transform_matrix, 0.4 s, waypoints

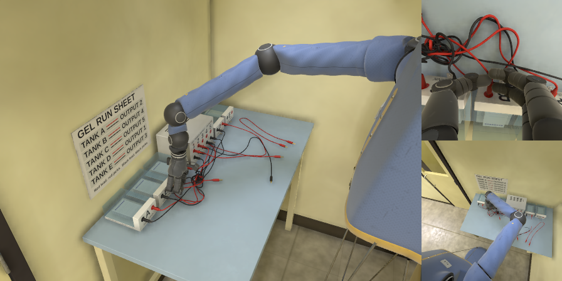R 825 -24 42, 8 1 -100, -18 98 0, 0, tips 0 -12 159, 15 3 158, -15 11 160. Base. Camera 136 843 1016, 43 -71 -55, -86 -51 -2
matrix: -0.980 -0.183 0.077 0.825 -0.182 0.983 0.012 -0.024 -0.078 -0.003 -0.997 0.042; gripper: 0.000; thumb: 0.000 -0.012 0.159; index: 0.015 0.003 0.158; middle: -0.015 0.011 0.160
base: 0.000 0.000 0.000

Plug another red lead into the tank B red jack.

matrix: -0.982 -0.172 0.076 0.837 -0.172 0.985 0.017 -0.023 -0.078 0.003 -0.997 0.042; thumb: 0.000 -0.004 0.154; index: 0.015 -0.001 0.156; middle: -0.015 0.004 0.157
base: 0.000 0.000 0.001
